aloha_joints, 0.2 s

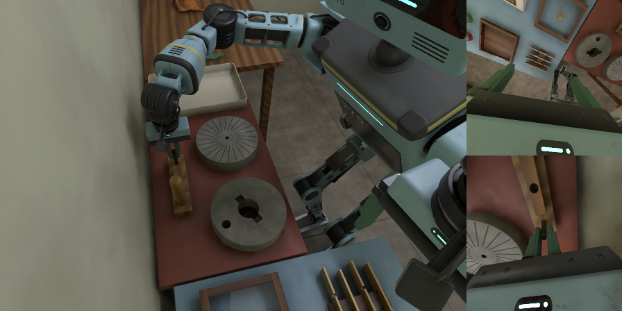R joints 130 30 -103 76 -81 83 -33, 618 -199 73, 1 0 -100, 98 -21 1, 11. L joints 11 142 42 76 135 -107 23, 473 350 426, 0 0 -100, 0 -100 0, 110. Torso joints 327. Base. Camera 679 363 751, -25 -56 -79, -91 42 -1
[0.187, 2.473, 0.741, 1.334, 2.364, -1.861, 0.397, 1.00, 2.272, 0.522, -1.796, 1.323, -1.422, 1.444, -0.582, 0.10, 0.327, 0.000, 0.000, 0.000]

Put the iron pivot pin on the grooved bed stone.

[0.188, 2.473, 0.742, 1.334, 2.364, -1.861, 0.396, 1.00, 2.287, 0.521, -1.807, 1.324, -1.409, 1.443, -0.583, 0.00, 0.327, 0.000, 0.000, 0.000]
